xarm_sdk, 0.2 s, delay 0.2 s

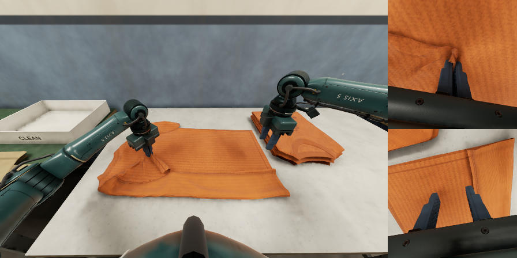R 462 -266 924, 0 0 -100, -100 -1 0, 43. L 489 191 829, 0 1 -100, 82 -58 0, 3. Base. Head 0 38. Camera 116 0 1251, 79 0 -61, 0 -100 0
right.set_servo_cartesian([461.8, -266.4, 924.1, 179.7, 0.1, -89.5])
right.set_gripper_position(335)
left.set_servo_cartesian([488.9, 190.5, 829.3, -179.9, -0.3, 54.8])
left.set_gripper_position(22)
base.move(0.0, 0.0, 0.0)
head.move(-0.1, 37.9)

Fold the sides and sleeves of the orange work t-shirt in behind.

right.set_servo_cartesian([439.2, -261.6, 924.2, 179.6, 0.1, -89.5])
left.set_servo_cartesian([466.8, 194.4, 829.6, -179.8, -0.2, 54.7])
left.set_gripper_position(0)
base.move(21.4, -3.6, -0.1)
